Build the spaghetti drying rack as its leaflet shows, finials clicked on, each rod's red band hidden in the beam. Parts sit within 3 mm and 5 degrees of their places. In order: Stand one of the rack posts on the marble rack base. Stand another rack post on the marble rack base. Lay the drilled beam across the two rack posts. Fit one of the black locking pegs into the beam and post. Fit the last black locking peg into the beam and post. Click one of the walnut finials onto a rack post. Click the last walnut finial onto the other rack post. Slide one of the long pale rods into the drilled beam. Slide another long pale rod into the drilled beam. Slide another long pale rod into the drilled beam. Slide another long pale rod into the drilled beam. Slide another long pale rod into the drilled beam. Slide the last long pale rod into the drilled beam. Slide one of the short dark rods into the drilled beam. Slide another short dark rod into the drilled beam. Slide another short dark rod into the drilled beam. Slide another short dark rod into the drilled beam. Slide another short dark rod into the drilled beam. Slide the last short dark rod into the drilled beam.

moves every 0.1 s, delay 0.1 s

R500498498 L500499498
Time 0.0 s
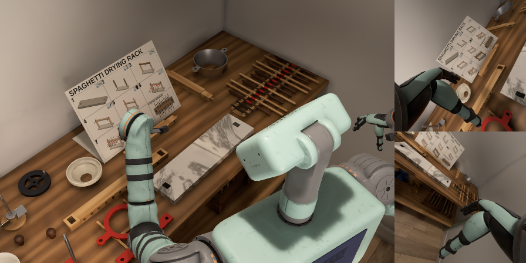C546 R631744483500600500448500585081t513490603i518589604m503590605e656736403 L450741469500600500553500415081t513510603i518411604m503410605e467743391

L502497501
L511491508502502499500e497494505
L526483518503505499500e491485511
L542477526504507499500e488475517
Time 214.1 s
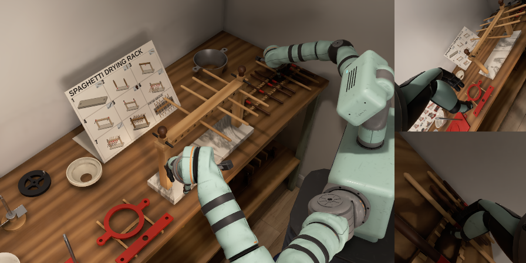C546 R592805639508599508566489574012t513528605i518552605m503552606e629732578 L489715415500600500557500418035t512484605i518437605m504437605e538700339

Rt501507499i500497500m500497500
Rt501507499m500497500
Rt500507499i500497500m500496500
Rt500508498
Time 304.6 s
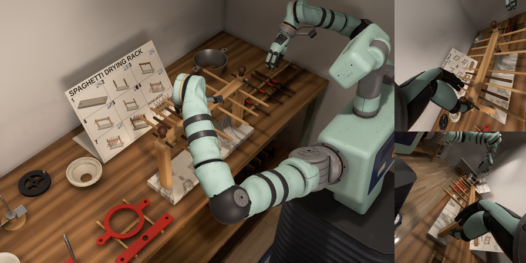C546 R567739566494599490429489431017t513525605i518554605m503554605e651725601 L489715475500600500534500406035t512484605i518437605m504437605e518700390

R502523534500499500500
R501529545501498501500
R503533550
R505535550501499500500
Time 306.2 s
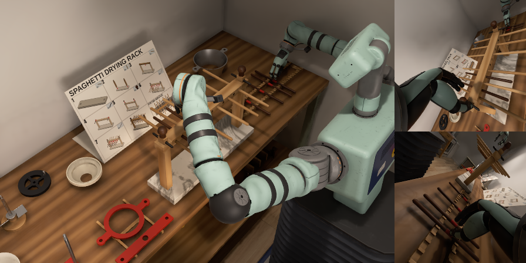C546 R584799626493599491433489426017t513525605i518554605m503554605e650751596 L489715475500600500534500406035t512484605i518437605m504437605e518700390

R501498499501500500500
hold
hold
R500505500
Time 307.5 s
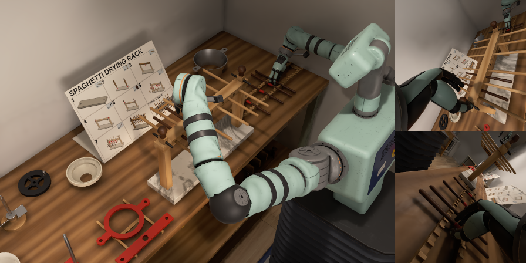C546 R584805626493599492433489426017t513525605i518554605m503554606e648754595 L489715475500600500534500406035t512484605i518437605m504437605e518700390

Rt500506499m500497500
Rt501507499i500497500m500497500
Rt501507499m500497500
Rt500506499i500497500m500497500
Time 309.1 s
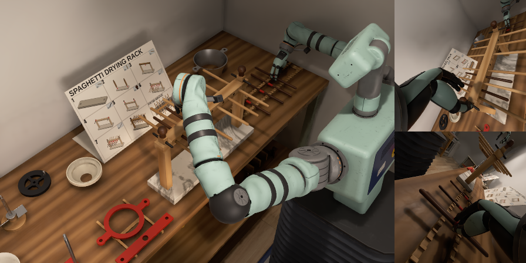C546 R584795625493599492434490426005t512533604i519551607m504551607e652749597 L489715475500600500534500406035t512484605i518437605m504437605e518700390

R492460478
R489460472
R487461468499499500500e505483504
R486462466
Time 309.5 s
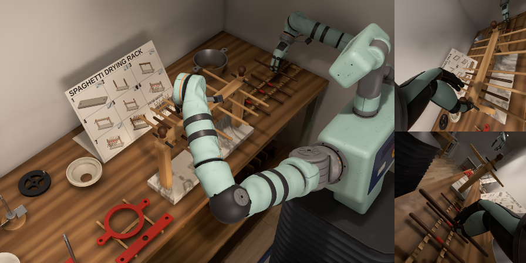C546 R580778615493600493434490426005t512534604i519551607m504551607e657742599 L489715475500600500534500406035t512484605i518437605m504437605e518700390

R485463465
R485462464
R485463464499499500500
R485463464
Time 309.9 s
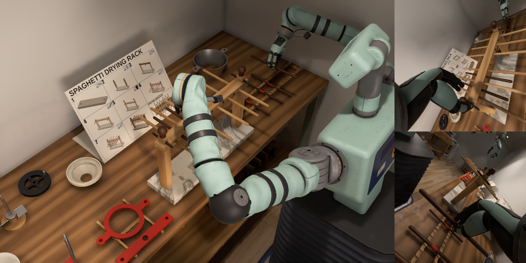C546 R573763600494600493434490425005t512534604i519551607m504551607e656735600 L489715475500600500534500406035t512484605i518437605m504437605e518700390

R485463464
R485464464499499501500
R485464464
R486464464
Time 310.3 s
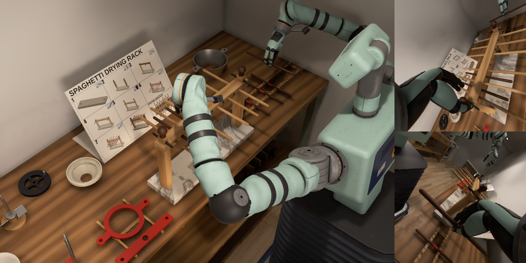C546 R566747584494600492435490424005t512534604i519551607m504551607e649729601 L489715475500600500534500406035t512484605i518437605m504437605e518700390

R486465463
R486466463
R486467462499499500500
R487470461
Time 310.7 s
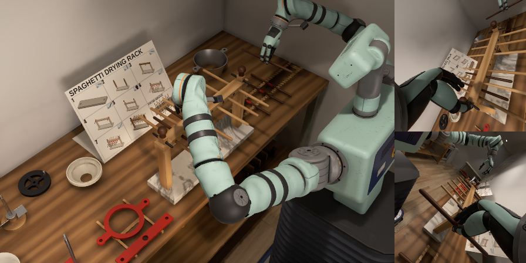C546 R560733568494600492436490424005t512534604i519551607m504551607e639721600 L489715475500600500534500406035t512484605i518437605m504437605e518700390

R489474460
R491479462
R493485464500499501500
R495491466
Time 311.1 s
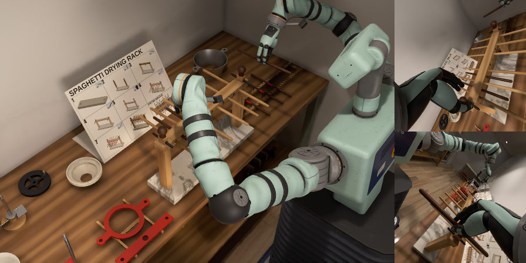C546 R555723551495600492436490424005t512534604i519551607m504551607e629714597 L489715475500600500534500406035t512484605i518437605m504437605e518700390

R497498467
R499506468
R502513468
R505521469499499500500
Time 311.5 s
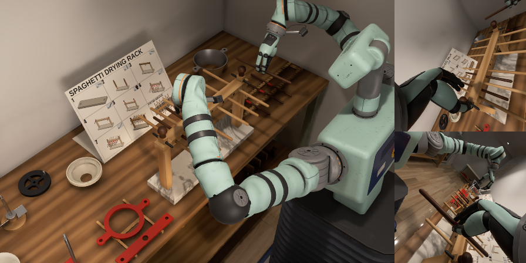C546 R553724536494600492437490423005t512534604i519551607m504551607e623714595 L489715475500600500534500406035t512484605i518437605m504437605e518700390

R506528470
R507533472
R508536475
R507533482
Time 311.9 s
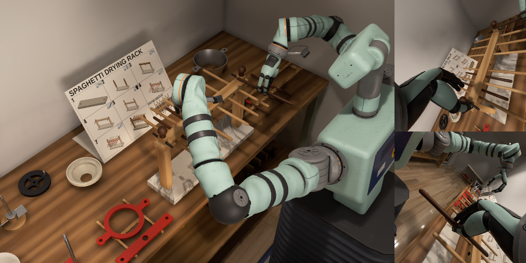C546 R556737523495599491437490423005t512534604i519551607m504551607e619721595 L489715475500600500534500406035t512484605i518437605m504437605e518700390

R506527488
R504519494
R501512497
R500505499
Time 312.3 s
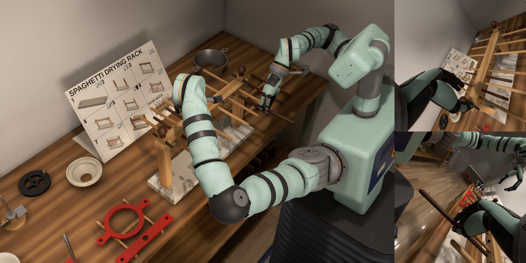C546 R557748519495599491437490423005t512534604i519551607m504551607e619728594 L489715475500600500534500406035t512484605i518437605m504437605e518700390

R501501500
hold
hold
hold
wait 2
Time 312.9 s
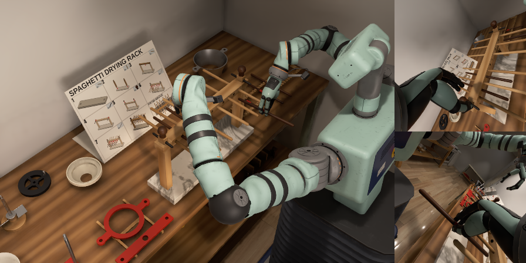C546 R557750519495599491437490423005t512534604i519551607m504551607e619728594 L489715475500600500534500406035t512484605i518437605m504437605e518700390

R501499501
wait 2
R502498500
hold
R500498502
R497498505500502501500
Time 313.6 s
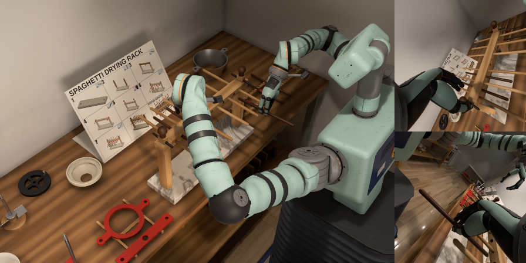C546 R557750519495599491437490423005t512534604i519551607m504551607e619728594 L489715475500600500534500406035t512484605i518437605m504437605e518700390

R496498506500504501500
R497498506
R498499504
hold
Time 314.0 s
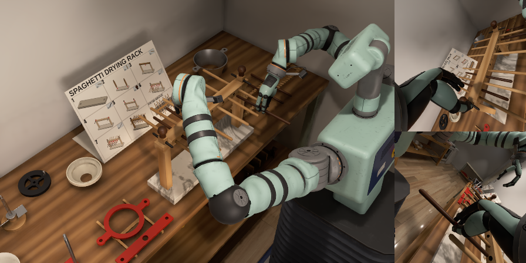C546 R554749522494599491435489425005t512534604i519551607m504551607e620728595 L489715475500600500534500406035t512484605i518437605m504437605e518700390

hold
hold
R498498503
R495498505
R494498506
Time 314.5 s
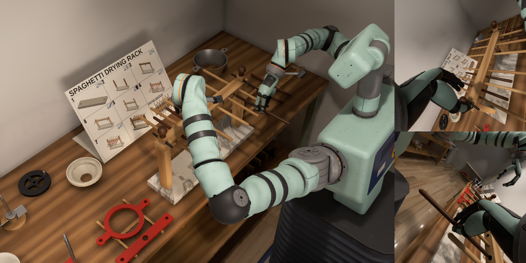C546 R553749522494599491435489425005t512534604i519551607m504551607e619728594 L489715475500600500534500406035t512484605i518437605m504437605e518700390

R494498506
R496498505
R497499504
R499499503
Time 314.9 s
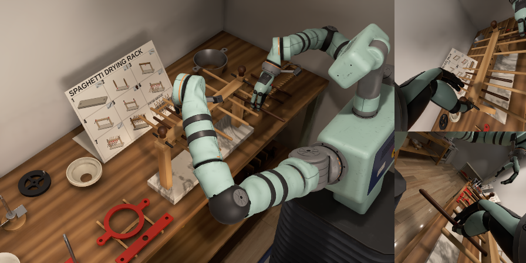C546 R550749525494599491435489425005t512534604i519551607m504551607e619729594 L489715475500600500534500406035t512484605i518437605m504437605e518700390

hold
hold
hold
R497499504501500501500
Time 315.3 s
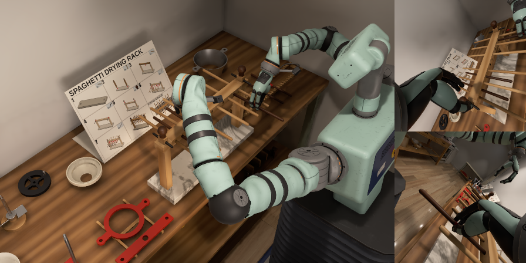C546 R550749525494599491435489425005t512534604i519551607m504551607e619729594 L489715475500600500534500406035t512484605i518437605m504437605e518700390

R492499508
R489499511
R489499512
R491499510
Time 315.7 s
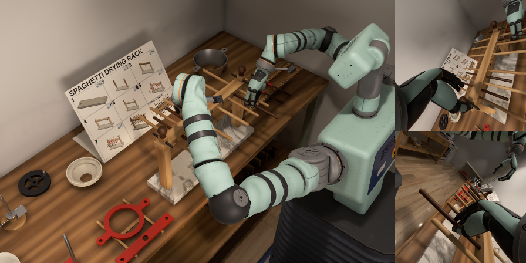C546 R545750530493599492435489425005t512534604i519551607m504551607e617729594 L489715475500600500534500406035t512484605i518437605m504437605e518700390

R493498507
R497498503
hold
hold
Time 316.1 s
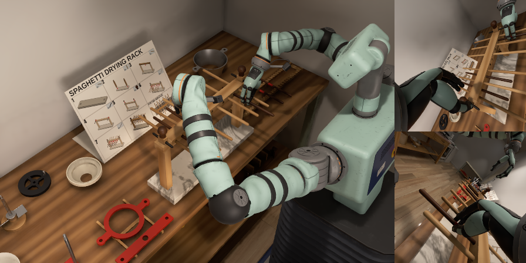C546 R543749531493599492435489425005t512534604i519551607m504551607e617729593 L489715475500600500534500406035t512484605i518437605m504437605e518700390

Rt499503499i500497499m500496498
Rt500501500i500499500m500499500
Rt500499500i500501500m500501500
Ri500502500m500502500
Rt500499500i500502500m500502500
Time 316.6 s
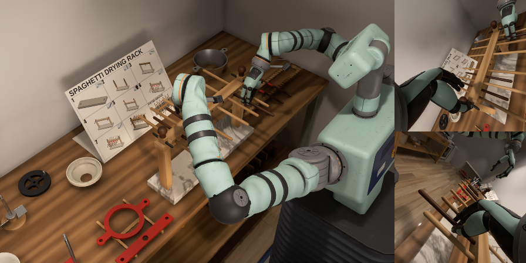C546 R543749531493599492435489425008t512532605i520552607m504552608e617729593 L489715475500600500534500406035t512484605i518437605m504437605e518700390

Rt500498500i500503500m500503500
Rt500495500i500505499m500505499
Rt500494500i499503499m500502499
Ri499501499m500500499
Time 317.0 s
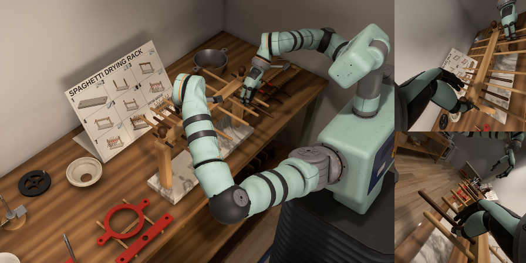C546 R543749531493599492435489425015t512529605i520556606m504556607e617729593 L489715475500600500534500406035t512484605i518437605m504437605e518700390

Rt500497500i499499499m500498499
R502499500i499498500
R508499495i499499500
R515499488m499499499
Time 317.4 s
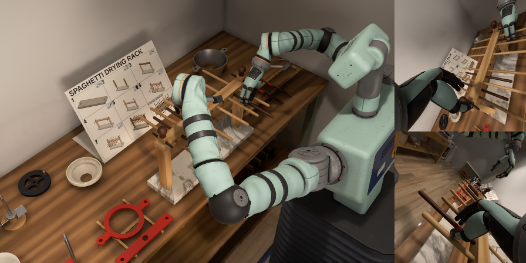C546 R543750531493599492435489425018t512525604i518555606m504555606e617729593 L489715475500600500534500406035t512484605i518437605m504437605e518700390

R522499481
R527499476500500500500i500499500e504500501
R527500476
R524501479
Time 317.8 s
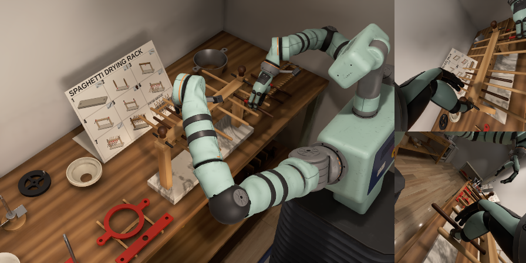C546 R553750523492599493435489425017t512525604i518555606m503554605e619728594 L489715475500600500534500406035t512484605i518437605m504437605e518700390

R518502485
R511502491
R506501496
R503499499
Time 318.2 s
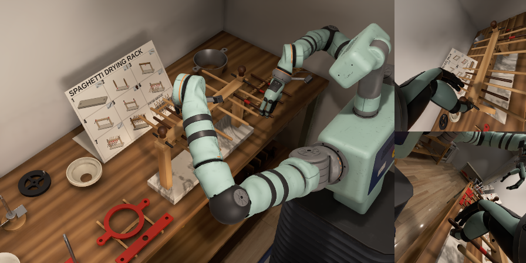C546 R559751517493599492435489425017t512525604i518554606m503554605e619728594 L489715475500600500534500406035t512484605i518437605m504437605e518700390

hold
hold
Rt501504500i500498500m500497500
hold
Rt500504500i501498500
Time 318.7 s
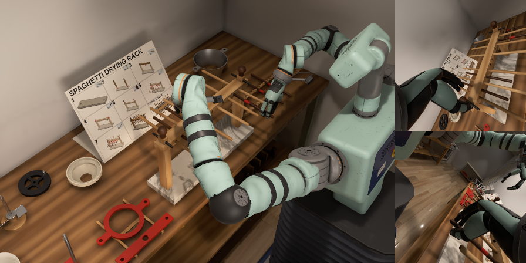C546 R559751517493599492435489425013t513527605i518553606m503552605e619728594 L489715475500600500534500406035t512484605i518437605m504437605e518700390

Rt500505500i500498500m500497500
Rt501505499i500498500
Rt501506499i500498500m500497500
Rt501507498i500498500
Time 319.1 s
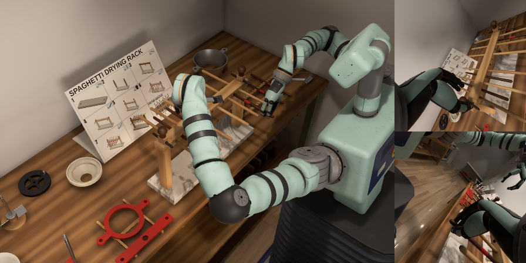C546 R559751517493599492435489425007t513531604i518551606m503551606e619728594 L489715475500600500534500406035t512484605i518437605m504437605e518700390

Rt500507498m501497500
Rt500508498i500498500
Rt500508498m501497500
Rt500508498
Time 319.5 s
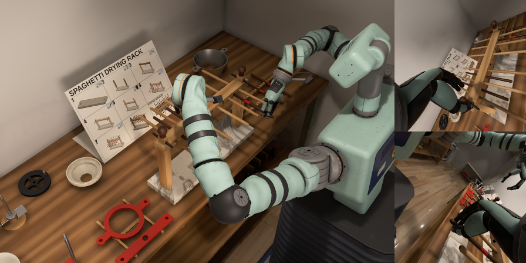C546 R559751517493599492435489425006t513533604i518552607m504551607e619728594 L489715475500600500534500406035t512484605i518437605m504437605e518700390

Rt499508497m500496499
hold
R502496501499500499500
R501493502498499497500
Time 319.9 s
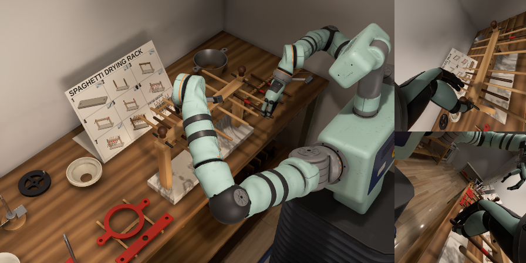C546 R559751517494599492435489425006t512534604i518552607m504552607e620728595 L489715475500600500534500406035t512484605i518437605m504437605e518700390

R495495507
R488498512
R484499516
R482499518
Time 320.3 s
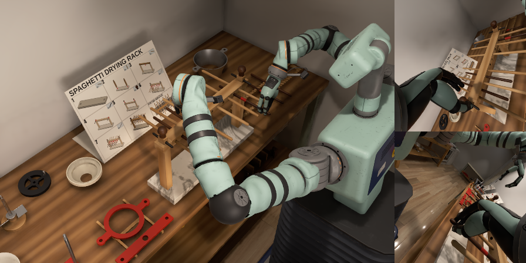C546 R554750521496599490435490424006t512534604i518552607m504552607e619728594 L489715475500600500534500406035t512484605i518437605m504437605e518700390

R481499518
R482498517
R486498514
R490499509
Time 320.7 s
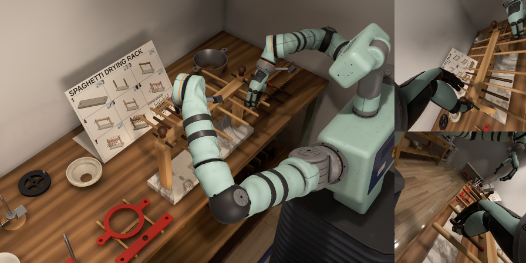C546 R546750529496599490435490424006t512534604i518552607m504552607e617729593 L489715475500600500534500406035t512484605i518437605m504437605e518700390

R495499505
hold
hold
hold
Rt500502500i500498500m500498500
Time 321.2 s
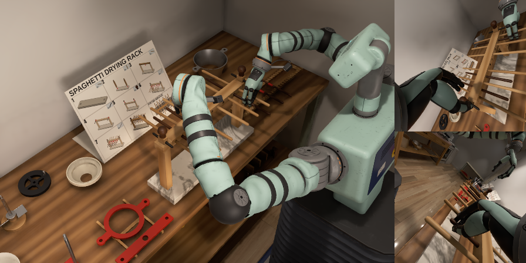C546 R544750530496599490435490425006t512534604i518552607m504552607e617729593 L489715475500600500534500406035t512484605i518437605m504437605e518700390

Rt501500500i500499500m500499500
Rt500499500i500501500m500501500
Rt500499499i500502499m500502499
Rt500498499i500503499m500503499
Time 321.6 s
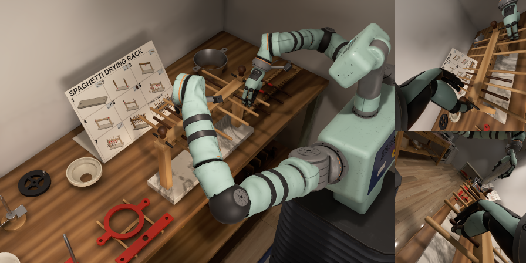C546 R544750530496599491435490425009t513532604i518553607m504553608e617729593 L489715475500600500534500406035t512484605i518437605m504437605e518700390

Rt500497500i500503500m500503500
Rt500494501i500504500m500503500
Ri499501500m500501499
Rt500496500i499499499m500499498
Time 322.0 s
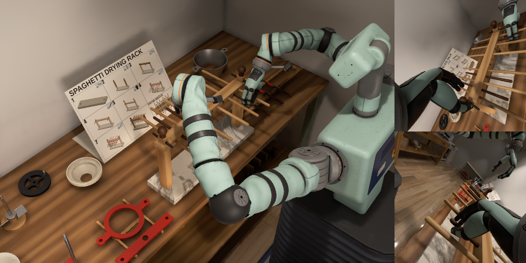C546 R544750530496599491435490425017t513527605i518557606m504556607e617729593 L489715475500600500534500406035t512484605i518437605m504437605e518700390

hold
Ri500498499
hold
R502493500
R502484500
